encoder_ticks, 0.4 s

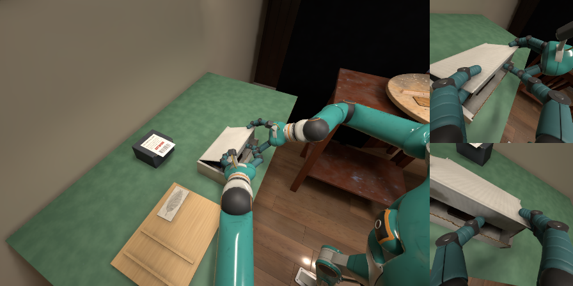R joints 84 53 -48 123 -153 89 -51, 606 -109 116, 82 6 -57, 36 -83 43, 64, tips 0 -38 146, 12 37 146, -12 49 147. L joints 85 66 -54 109 -86 26 -81, 579 13 143, 38 -85 -37, -79 -50 34, 67, tips 0 43 145, 12 -42 147, -12 -41 147. Torso joints 385. Base. Camera 421 409 641, 38 -57 -73, -81 -58 2
3001,2655,1500,3444,310,3064,1471,64,0,-38,146,12,37,146,-12,49,147,3014,2802,1432,3290,1074,2344,1129,67,0,43,145,12,-42,147,-12,-41,147,385,0,0,2048

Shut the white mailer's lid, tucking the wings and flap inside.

2975,2649,1479,3461,244,3060,1502,49,0,-38,146,12,36,146,-12,41,147,2986,2804,1417,3322,970,2288,1146,63,0,43,145,12,-38,147,-12,-37,147,385,0,0,2048
